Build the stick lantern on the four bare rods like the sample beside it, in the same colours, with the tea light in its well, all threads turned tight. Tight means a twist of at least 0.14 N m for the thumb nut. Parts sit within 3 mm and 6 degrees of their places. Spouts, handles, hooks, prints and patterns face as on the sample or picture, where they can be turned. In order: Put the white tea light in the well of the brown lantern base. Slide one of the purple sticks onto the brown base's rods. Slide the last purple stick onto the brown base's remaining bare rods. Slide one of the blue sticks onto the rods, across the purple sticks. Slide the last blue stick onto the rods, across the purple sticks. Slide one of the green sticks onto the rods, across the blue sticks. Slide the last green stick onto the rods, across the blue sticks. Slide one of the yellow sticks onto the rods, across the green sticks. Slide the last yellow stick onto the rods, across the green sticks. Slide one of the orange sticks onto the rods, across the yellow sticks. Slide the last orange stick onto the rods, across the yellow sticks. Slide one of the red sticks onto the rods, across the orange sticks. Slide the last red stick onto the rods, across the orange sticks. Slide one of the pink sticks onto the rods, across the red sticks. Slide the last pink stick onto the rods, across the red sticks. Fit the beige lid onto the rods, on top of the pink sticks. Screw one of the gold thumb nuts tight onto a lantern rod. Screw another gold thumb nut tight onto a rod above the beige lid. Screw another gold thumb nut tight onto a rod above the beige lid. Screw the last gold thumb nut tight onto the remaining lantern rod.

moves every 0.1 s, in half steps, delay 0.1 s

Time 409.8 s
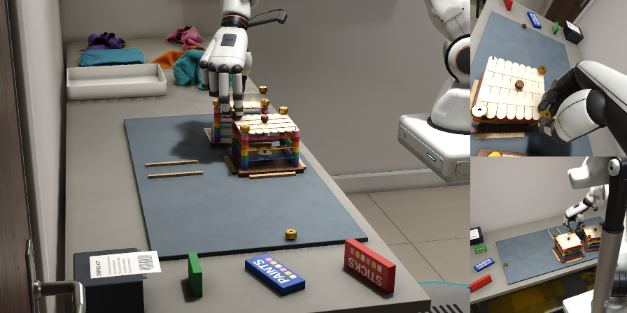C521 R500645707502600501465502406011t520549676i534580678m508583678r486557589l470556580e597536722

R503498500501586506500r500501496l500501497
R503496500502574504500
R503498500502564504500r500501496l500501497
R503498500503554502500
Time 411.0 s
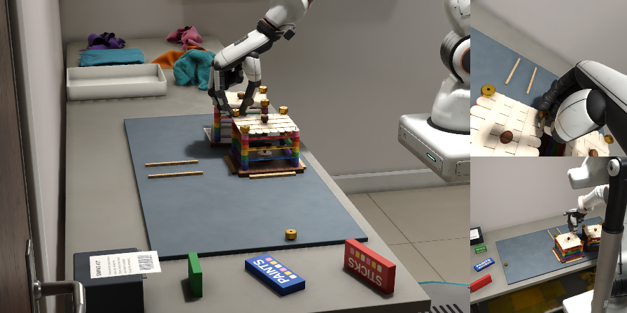C521 R500645707500600500400500499011t520549676i534581678m509583678r485560580l469559572e621526713

R502498501501528498500
R503498500501530498500
R503498500500536500500
R502498501502544501500
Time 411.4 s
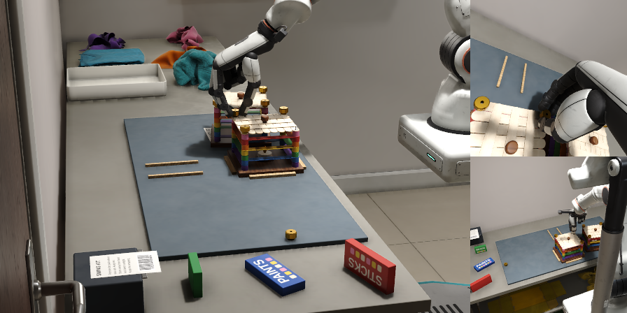C521 R500645707501600499402501519011t520550676i534581678m509583678r485560580l469559572e621526712

R502498501503556500500
R500498500501570498500
R500498500501580498500
R500498500501590498500
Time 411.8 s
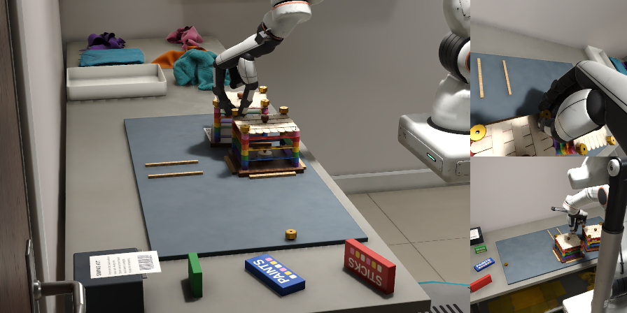C521 R500645706500600499418501557011t519549676i534581678m509583678r485560580l469559572e618527709

R502498501501596498500
R500500503501600498500
R499500502501602498500
R502500501501604498500
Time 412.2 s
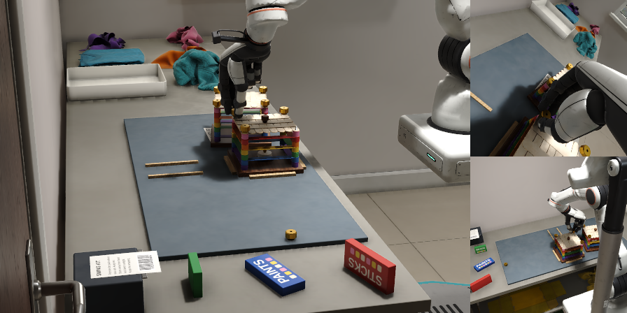C521 R500644707499600499473501596011t520549676i534580678m509583678r485560580l469559572e603533703

R502500501500606497500
R500500503498608496500
R500500503498610496500t504517494r500502499
R502500501497612498500
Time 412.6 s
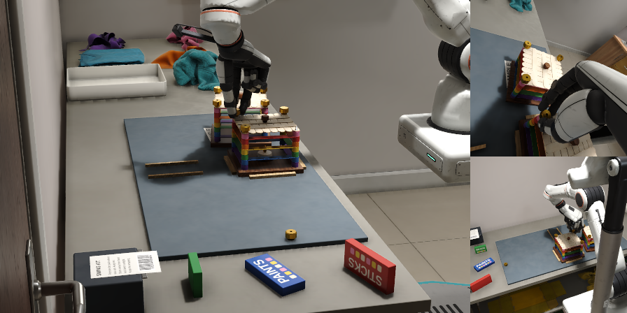C521 R499645707498600501550500586011t520549676i534580678m509583678r485560580l469559572e584546699

R502500501496614499500
R502500501496616499500
R502500501496610499500
R503498502496600499500
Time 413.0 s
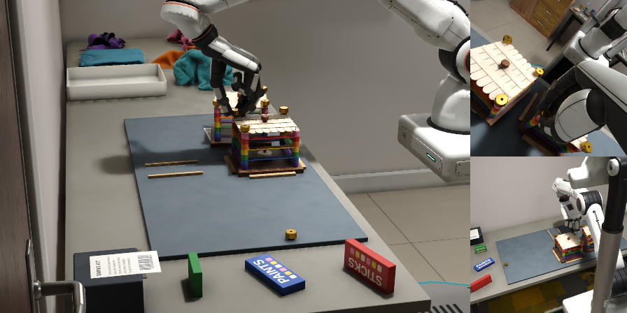C521 R500645707499600502598501519011t520549676i534580678m509583678r486561579l469559572e570560706

R503496502494590501500
R503498500496582502500
R503496500496570502500
R502496501496540502500
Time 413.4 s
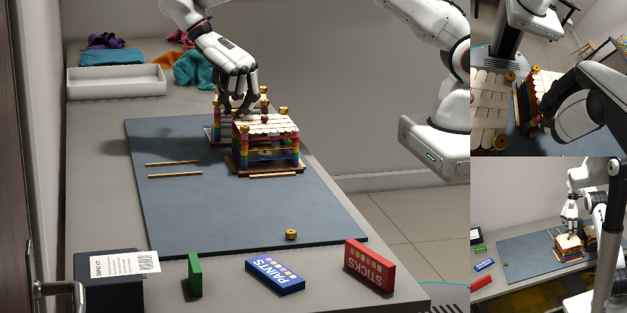C521 R500645708501600503588501452011t520549676i534580677m509583677r486561579l469559572e570560715

hold
hold
hold
Rt504513497i499495499m500493498
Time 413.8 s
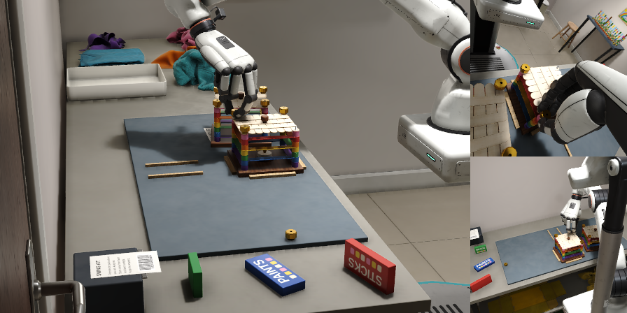C521 R500645708501600502578501438011t520549676i534580678m509583677r486561579l469559572e571558718

R501496498499498502500t503508498i499497499m500496498
R503498500499494502500t500502500i500499500m500499500
R503498500499492502500t499499500i500500499m500501500
R502498501500492500500i500501500
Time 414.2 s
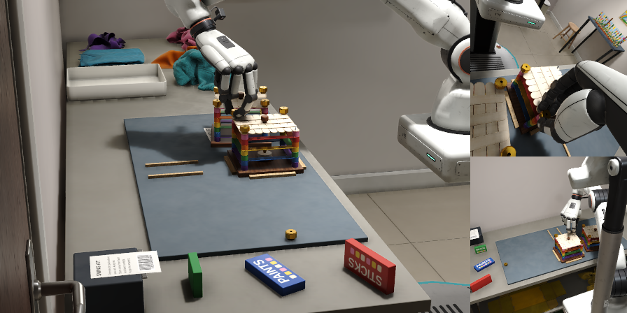C521 R500645708500600501579501439013t521548676i534581678m509583678r486561579l469559572e572558718

R502498501500490500500t500499499i500502499m500502499
R503498500500486500500t500498499i500502499m500503499
R503498500500476500500t500496500i500507500m500505500r500499502l500499502
R500498500500452500500t501496500m500505500r501495505l500499505
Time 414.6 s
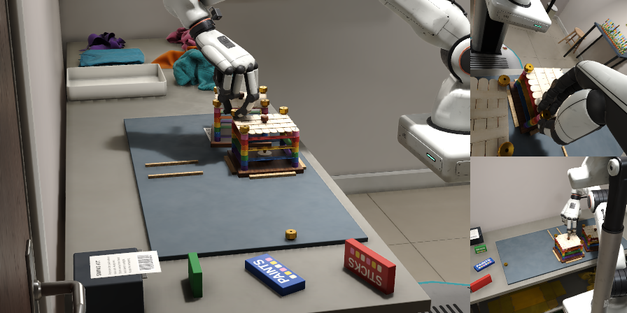C521 R500645708499600500584501446017t520546676i534583677m509586677r486561579l469559572e571558717

R500498500501428498500t501498501m500503501r500499507l500498506
R502500497503414500500r500499505l502496506
R502500497503406500500r499502506l502497505
R501498498503396500500l501499505
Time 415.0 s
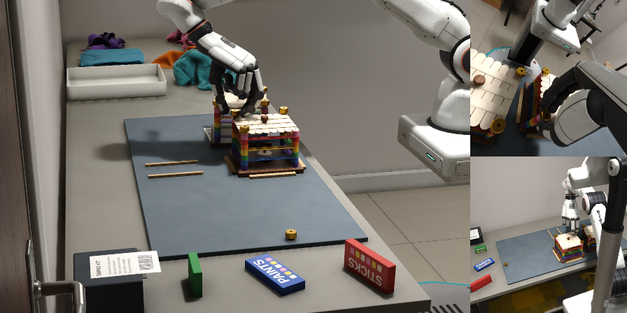C521 R500645708499600500600501491026t521543677i534589678m509590678r486559586l469557579e569561711

R501500498503388500500r500500503
R503498500503382500500r500500503l500500502
R503496500503382500500r500499502l500500502
R503496500503386500500r500499502
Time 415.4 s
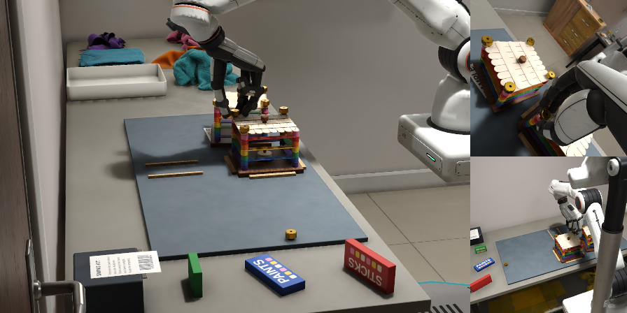C521 R499645707499600499575501566026t521543677i534589678m509590678r486559591l469556583e577553701

R504496498502390501500l501500501
R504496498502396501500r500499501l501500500
R504498498500396503500r500499501
R503498500500398503500r500499501
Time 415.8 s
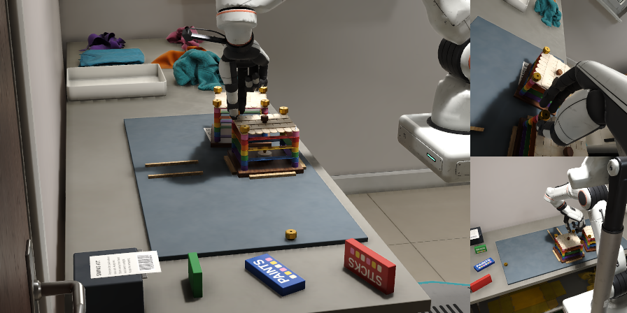C521 R500645707501600499502501600025t521543677i534589678m509590678r486558593l470555585e595538700

R504498501500400503500
R504498501500402503500
R506498499499404502500
R507498500498416503500
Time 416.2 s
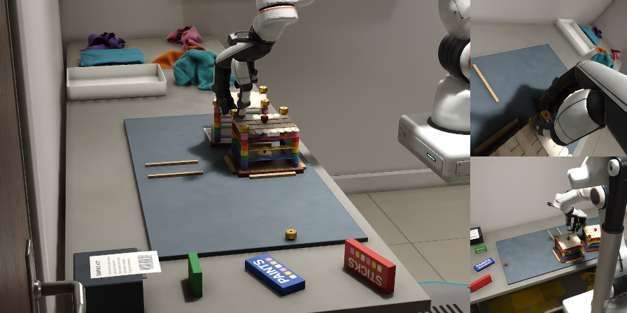C521 R499645707501600500433501574025t521543677i534589678m509590678r486557594l470555585e612529707

R506500502498432503500
R503498502498444503500
R500498503499456502500
R502498504499464502500
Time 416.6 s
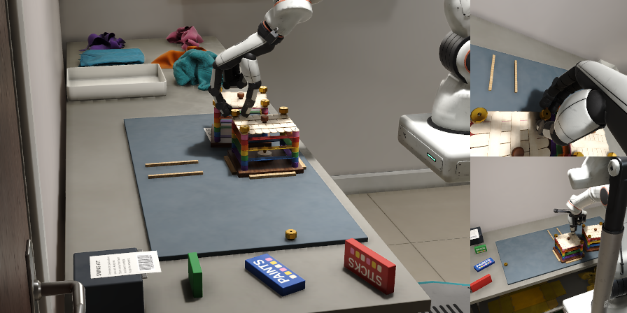C521 R500645706501600501404501529025t521544677i534589678m509590678r486557594l470555585e621526711

R500498503497470500500
R500498503496474502500
R500498503497476500500
R502498501499476502500
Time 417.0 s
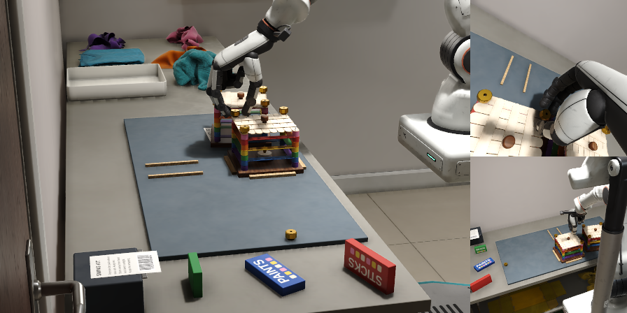C521 R500645707501600500400501505025t521543677i534589678m509590678r486557594l470555585e621526713

R502498501499476502500
R502498501499476502500
R502498501498474499500
R502498501498468499500
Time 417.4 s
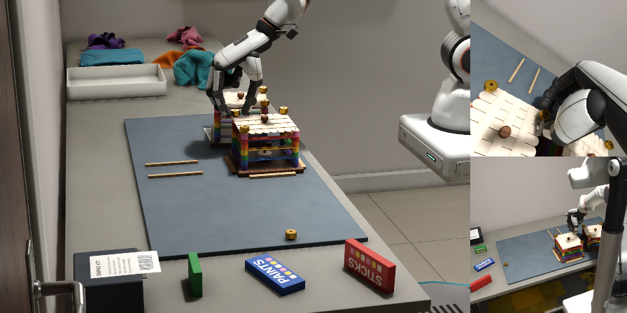C521 R500645707500600501401500487025t521543677i534589678m509590678r486557594l470555585e621526714

R502498501500464500500
R502500501499458502500
R500498503499450502500
R500498503498440499500
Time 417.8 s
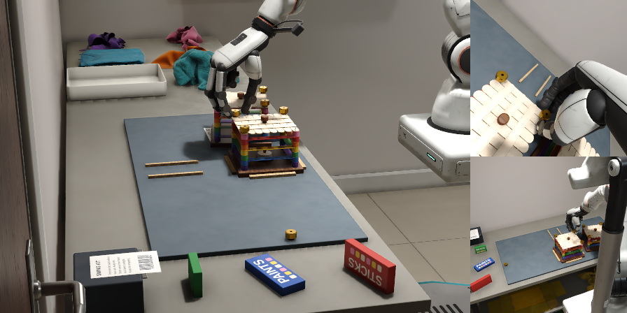C521 R500645707500600501408501461025t521543677i534589678m509590678r486557594l470555585e617527716

R502498501498430499500
R502502501498420499500
R500500503498408499500
R502502504500402497500
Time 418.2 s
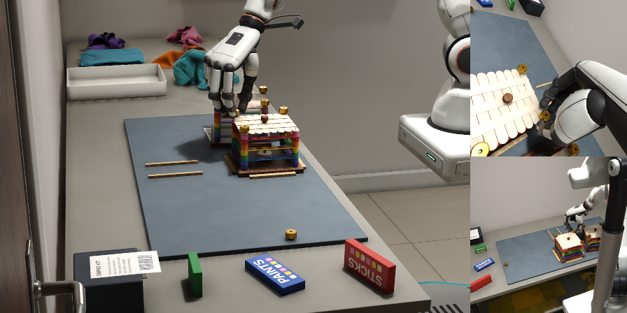C521 R500644707499600501439500420025t521543677i534589678m509590678r486557594l470555585e606531720

R502502504501398496500
R502502504501396496500
R500502503501400496500
R502502501501420496500
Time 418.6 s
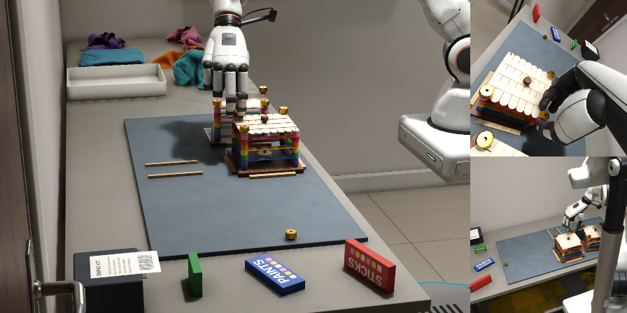C521 R500644707498600501511501401025t521543677i534589678m509590678r486557594l470555585e588542723

R502500501502456494500
R503500502
hold
hold
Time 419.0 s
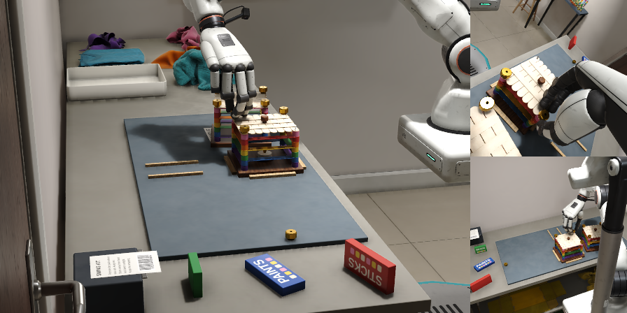C521 R500645707499600500547500412025t521543677i534589678m509590678r486557594l470555585e579550722

hold
R503498500500504500500t500502500i500499500m500498500
R503498500500508500500t500506500i500495500m500494500
R502498501500508500500
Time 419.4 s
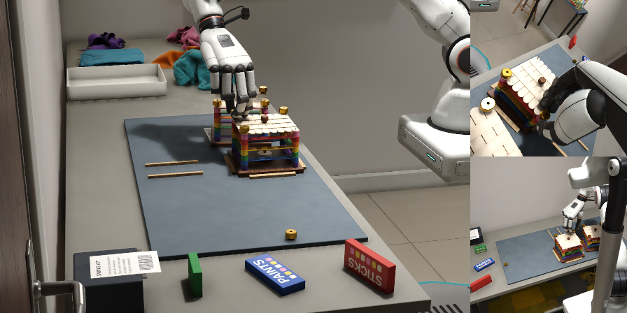C521 R500645707500600501546500411025t521543677i534589678m509590678r486557594l470555585e578550722

R502498501500508500500t500505500i500495500m500494500
R503498500500508500500t500500499i500495500m500499499
R503500500500508503500i500495500
R503500500499512502500i499497500
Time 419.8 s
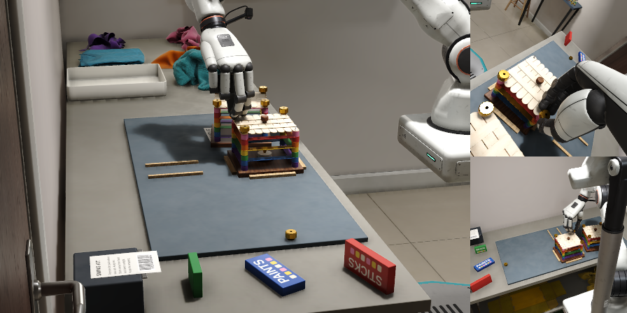C521 R500645707501600501540500408016t521547677i534583678m509585679r486557594l470555585e580549722

R502498501500520500500t501509498i499499499m500495499r500500499l500500499
R502498501500548500500t501514497i499497498m500493498r500500496l501500496
R503498500502578501500t502516496i499495497m500492497
R504496501500596503500t501516496i498493498m500492497r500500496l501501496
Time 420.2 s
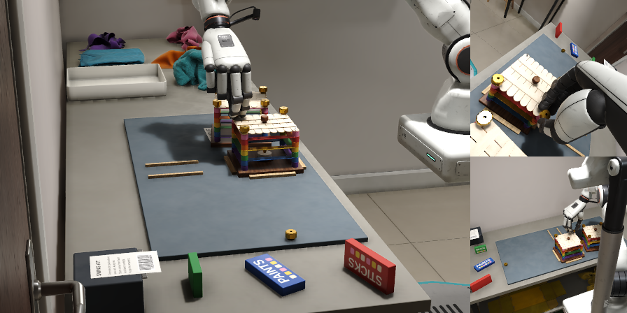C521 R500645707501600501521501402013t521549676i534582678m509584678r486557592l470555583e584545723

R506496499499598504500t502517495i498492498m500490496r500500496l501501496
R504496498499594504500r500500496
R503498500500592503500m499490496r500501496l501501497
R503498500500584503500r500501496l500501497
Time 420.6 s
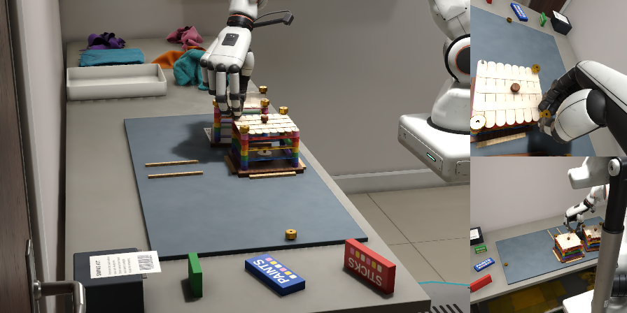C521 R500645707502600501452501412012t521549676i534581678m509584678r486557587l470556578e601533721

R503498500502576504500
R503498500502564504500r499501496l500501497
R503498500502554504500
R503498500502544501500
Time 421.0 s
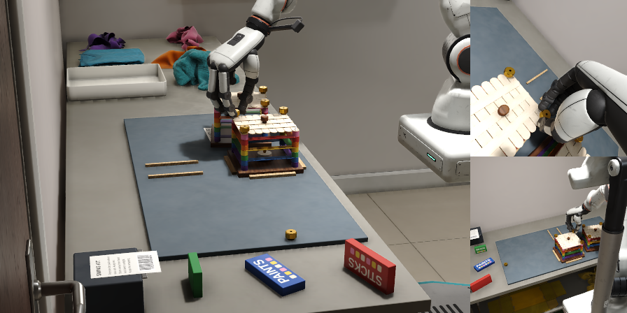C521 R500645707501600500412501453012t521550676i534581678m508583678r486558583l470558575e615528717

R503498500502538501500r500502498l500501498
R503498500502532501500
R503498500502528501500
R502498501502524501500r499502499
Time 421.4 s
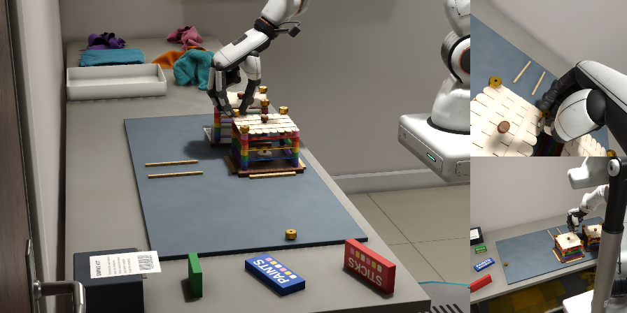C521 R500645707501600499402501481012t521550676i534582678m508584678r486560580l469559572e620526715

R502498501502524501500
R501498498501524498500
R502498501501522498500
R502498501500524500500
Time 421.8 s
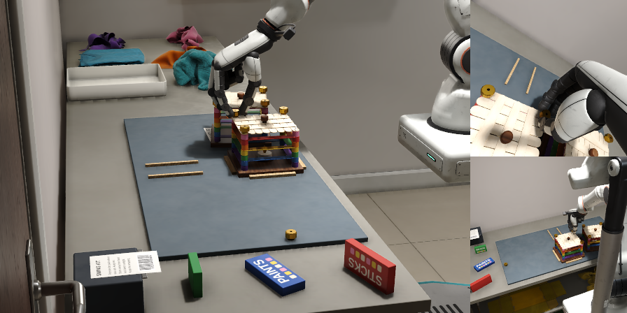C521 R500645707500600500400500500011t521550676i534582678m508584678r485561579l469559572e621526713

R503498500500526500500
R503498500500528500500
R502498501501534498500
R502498501501542498500
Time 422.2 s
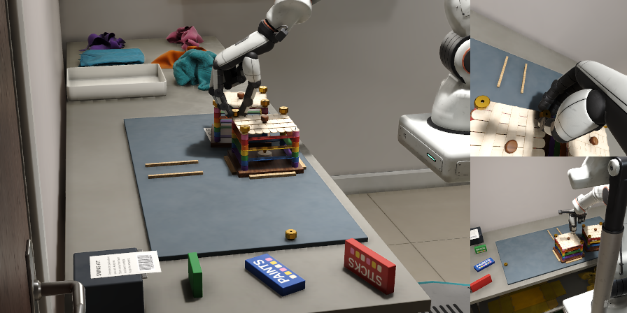C521 R500645706500600499402500518011t521550676i534582678m508584678r485561579l469559572e622526712

R500498500503550500500
R500498500502566501500
R500498500502582501500
R500498500501592498500
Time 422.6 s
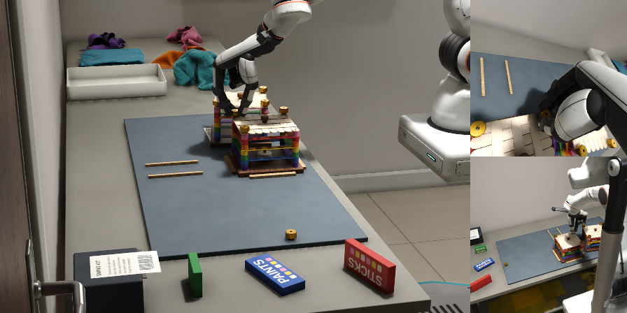C521 R500645706500600499416501554011t521550676i534582678m508583678r485561579l469559572e618527709

R499498502501596498500
R499498502501598498500
R502498501500600497500
R502500501500602497500
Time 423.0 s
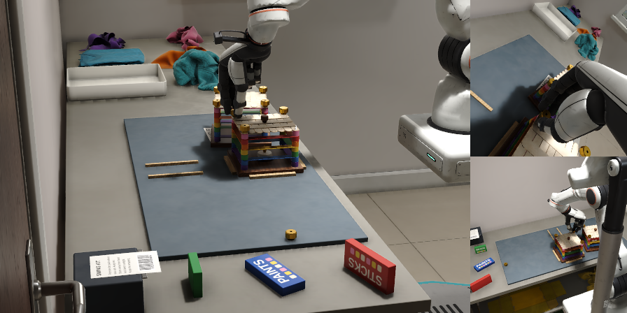C521 R499645707498600499471500596012t521550676i534581678m508583678r485561579l469559572e604533703

R502500501500602497500
R500500500498572496500
R502500501498530496500
hold
